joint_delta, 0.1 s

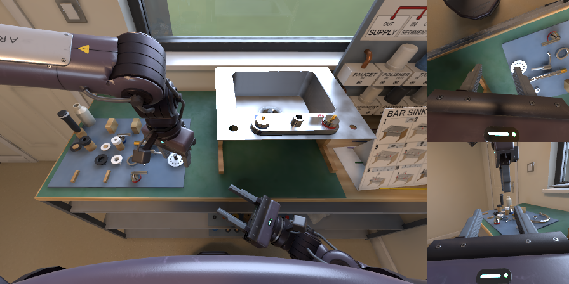R joints -30 62 -38 130 10 34 21, 287 -37 184, 46 86 19, 88 -47 0, 57. L joints 122 33 -113 122 -71 19 -27, 391 99 222, 2 -1 -100, 42 91 0, 56. Torso joints 762. Base. Head 0 53. Camera 128 -1 645, 60 0 -80, 0 -100 0

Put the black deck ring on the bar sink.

R500499499498500501500500 L503573449494497468480500 T501 B500500500
